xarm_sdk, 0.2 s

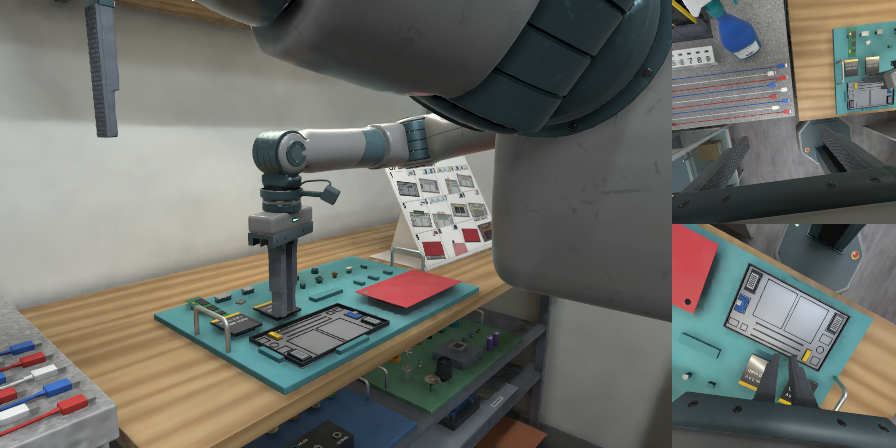R 524 -7 52, 0 0 -100, -28 96 0, 18. L 439 367 350, 0 0 -100, 0 -100 0, 128. Base. Camera -35 497 345, 65 -74 -20, -75 -66 0
right.set_servo_cartesian([524.4, -7.3, 51.9, -179.9, 0.0, -163.7])
right.set_gripper_position(118)
left.set_servo_cartesian([439.0, 366.5, 349.6, 179.9, 0.1, 0.1])
left.set_gripper_position(850)
base.move(0.0, 0.0, 0.0)

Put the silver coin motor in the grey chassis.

right.set_servo_cartesian([566.3, -65.3, 56.0, -180.0, -0.1, -138.7])
left.set_servo_cartesian([439.1, 366.0, 349.7, 180.0, 0.1, 0.1])
base.move(0.2, 0.1, 0.0)
